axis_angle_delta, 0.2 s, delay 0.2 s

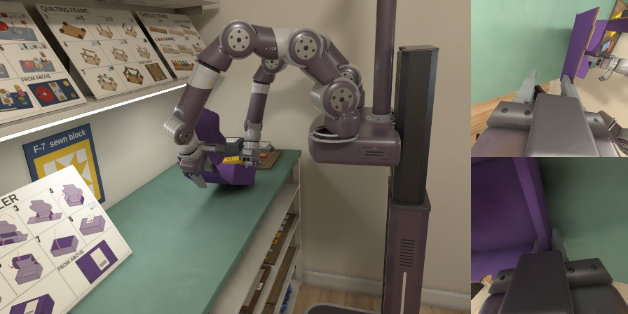R 426 -97 20, 1 40 -92, -2 -92 -40, 13. L 444 245 167, 3 -58 -81, -6 -81 58, 51. Base. Camera -45 1172 561, 36 -88 -31, -93 -36 -8

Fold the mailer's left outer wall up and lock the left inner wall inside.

right position: 0.1 0.2 0.0; rotation: 1.00 -0.03 0.00 1.3; gripper: 0.0
left position: -0.2 -6.1 -2.6; rotation: -0.99 0.07 -0.07 8.7; gripper: 5.2
base: 0.0 0.0 0.0
